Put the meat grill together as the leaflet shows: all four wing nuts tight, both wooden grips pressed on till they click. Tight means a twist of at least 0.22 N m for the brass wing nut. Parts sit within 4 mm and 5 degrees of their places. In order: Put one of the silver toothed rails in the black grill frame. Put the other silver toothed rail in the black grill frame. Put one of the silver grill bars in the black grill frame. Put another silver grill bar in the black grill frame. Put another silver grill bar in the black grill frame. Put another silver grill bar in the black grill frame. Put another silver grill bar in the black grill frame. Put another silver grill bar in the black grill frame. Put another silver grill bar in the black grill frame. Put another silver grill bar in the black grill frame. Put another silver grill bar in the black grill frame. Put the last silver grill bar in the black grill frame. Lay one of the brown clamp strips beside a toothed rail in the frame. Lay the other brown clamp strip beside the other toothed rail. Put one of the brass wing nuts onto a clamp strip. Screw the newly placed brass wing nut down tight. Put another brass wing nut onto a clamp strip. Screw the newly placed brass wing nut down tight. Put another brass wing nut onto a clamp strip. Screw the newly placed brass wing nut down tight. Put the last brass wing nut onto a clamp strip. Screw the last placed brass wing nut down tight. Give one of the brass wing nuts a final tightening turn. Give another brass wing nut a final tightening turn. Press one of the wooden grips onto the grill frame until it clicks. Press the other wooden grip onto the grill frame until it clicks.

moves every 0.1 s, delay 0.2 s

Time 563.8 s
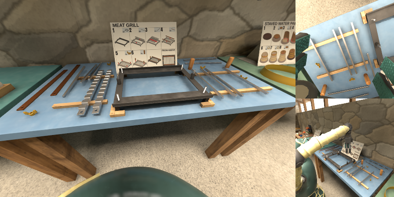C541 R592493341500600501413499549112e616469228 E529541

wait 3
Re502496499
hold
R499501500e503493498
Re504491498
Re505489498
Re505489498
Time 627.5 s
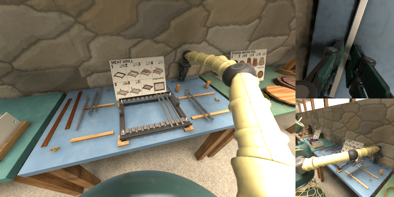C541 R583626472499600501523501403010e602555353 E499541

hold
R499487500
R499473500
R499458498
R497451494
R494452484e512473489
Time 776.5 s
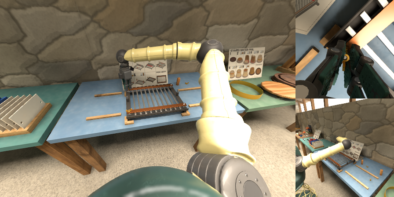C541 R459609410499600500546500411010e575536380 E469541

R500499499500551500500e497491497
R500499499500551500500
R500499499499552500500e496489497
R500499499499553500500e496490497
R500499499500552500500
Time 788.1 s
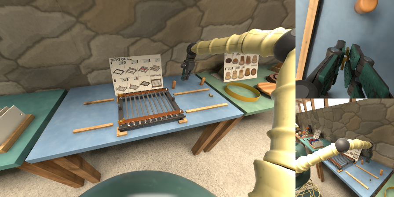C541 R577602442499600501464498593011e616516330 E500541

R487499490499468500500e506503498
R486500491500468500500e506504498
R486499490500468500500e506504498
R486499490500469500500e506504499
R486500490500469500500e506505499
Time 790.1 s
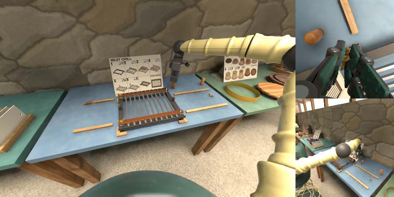C541 R547598420499600500468500405011e625525329 E500541

R486500490500468501500e501505502
R486500490500469501500e501505502
R486500490500469500500e501506503
R487500491500469500500e500506503
R488503492500473500500e500506503
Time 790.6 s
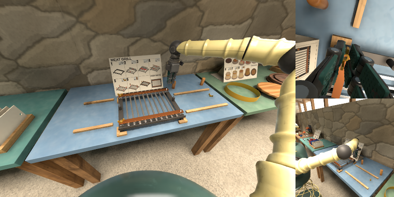C541 R540598414499600500528500404011e625528330 E500541

R490508493500478500500e500507503
R494512496500486500500e500506503
R498515498500494500500e501507503
R499510499
hold
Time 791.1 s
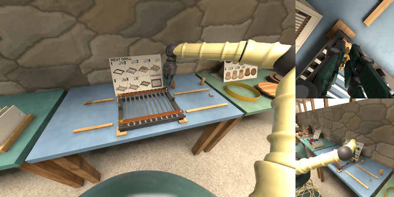C541 R535602411499600500564500423011e625531332 E500541

hold
R500502500
R500504501
R500504501
R499503500
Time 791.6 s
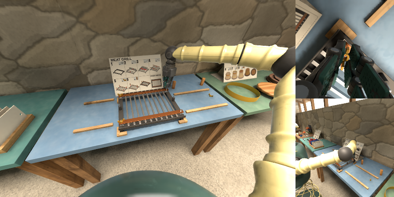C541 R535605411499600500564501423011e626532332 E500541

hold
R500501500
R500500500
hold
hold
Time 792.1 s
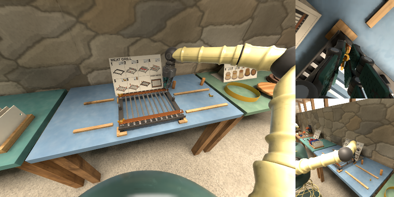C541 R535606411499600500564501423011e625533332 E500541

R500500500
R500501500
R500502500
R500502499
R500502499
R500503500
R500505500
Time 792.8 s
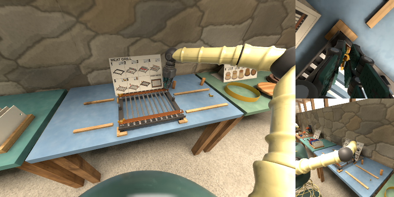C541 R535607411499600500564501423011e625533332 E500541

R500505500
R500502500
hold
hold
R500501500500522500500e499497499
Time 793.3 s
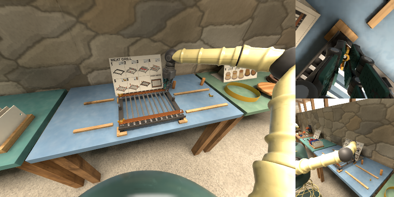C541 R535608411499600500564501423011e625533332 E500541

R500501500500543500500
R500501500500550500500e495489498
R500501500500551500500
R500501500500551500500e494487498
R500501500500551499500
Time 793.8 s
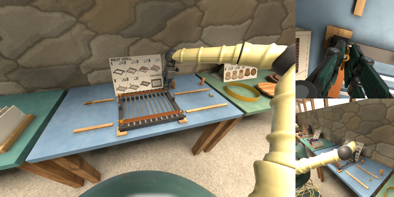C541 R535608411499600500498500400011e623528331 E500541

R500501500499552500500e492486498
R500501500499551500500
R500501500500551499500e491485497
R500501500500552499500
R500501500500553500500e489483497
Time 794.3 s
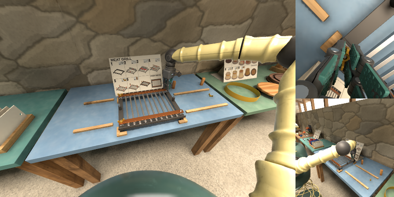C541 R535608411499600501416499446011e619520330 E500541

R500501500500553500500
R500501500499553500500e486482497
R500501500499553500500e486483496
R500501500500554499500e484481496
R500500500500553499500
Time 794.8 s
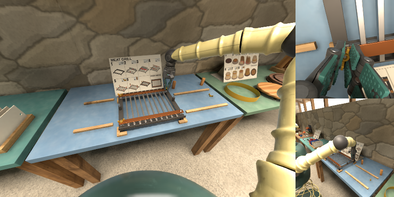C541 R535608411499600500410499544011e612510328 E500541

R500500500500553500500e480478495
R500500500500554500500
R500500500500554499500e475478495
R500500500499553499500
R500500500500553500500e472479494
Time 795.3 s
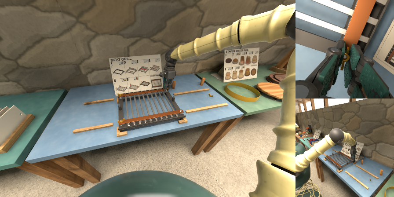C541 R535609412499600501492499600011e601499325 E500541

R500500500500552499500
R500500500500538499500e476485496
R500500500500518499500
hold
hold
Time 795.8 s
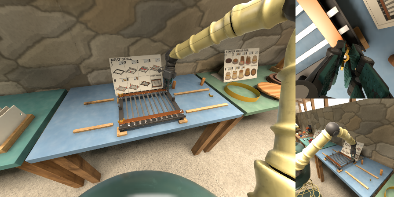C541 R535609412499600501563500578011e590490322 E500541

R500500500500499500539
hold
hold
hold
hold
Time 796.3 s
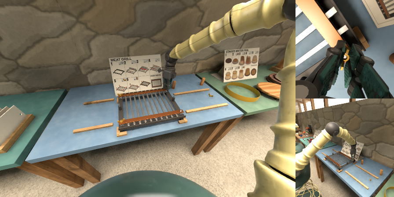C541 R535609411499600501563500578011e589490322 E500541

hold
hold
hold
R500500500500495500500
R500500500500476500500
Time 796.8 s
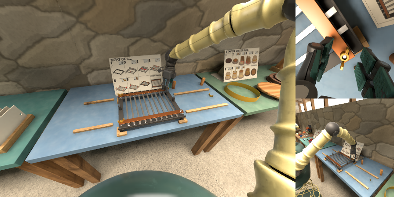C541 R535609412499600501563500578050e589490322 E500541

R499500499500458500500e524516505
R500500500500451500500e529521506
R500500500500449500500e528522506
R500499500500449500500
R500500499500448500500e523521505
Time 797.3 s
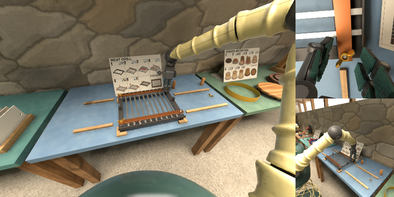C541 R535609411499600500494500600050e601498325 E500541

R499500500500448500500e523523506
R500501500500449500500
R499500500500449500500e517520505
R499499499500449500500
R500500500500449500500e515520504
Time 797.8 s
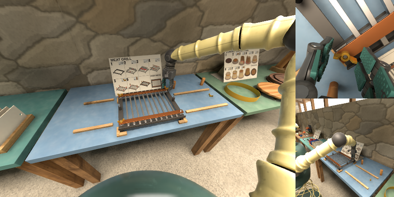C541 R535609411499600500418499558050e610508327 E500541

R500500500500449500500
R500500500500449500500e512518504
R499500500500449500500
R499500500500450500500e509517504
R499500500500450500500
